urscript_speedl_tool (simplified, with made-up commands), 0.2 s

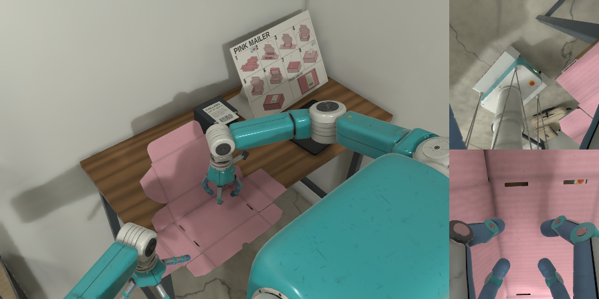R -14 984 825, 1 100 0, -12 0 -99, 53, tips 0 -35 123, 31 0 122, 0 31 122, -31 0 122. L -182 991 529, 5 100 6, -61 -2 79, 126, tips 0 105 99, 104 0 100, 0 -104 100, -104 0 100. Base. Camera 1841, 0 70 72, 100 1 0

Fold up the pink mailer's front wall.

right: speedl(in_tool([-0.092, 0.078, 0.107, -0.02, -0.02, 0.00]), a=5)
right: rq_move(131)
right: set_thumb([0.000, -0.015, 0.003])
right: set_index([0.032, 0.000, 0.007])
right: set_middle([0.000, 0.028, 0.005])
right: set_ring([-0.028, 0.000, 0.005])
left: speedl(in_tool([-0.101, -0.207, 0.036, 0.04, 0.14, 0.02]), a=5)
left: rq_move(0)
left: set_thumb([0.000, 0.000, 0.000])
left: set_index([0.000, 0.000, 0.000])
left: set_middle([0.000, 0.000, 0.000])
left: set_ring([0.000, 0.000, 0.000])
set_base([0.000, 0.000, 0.00])
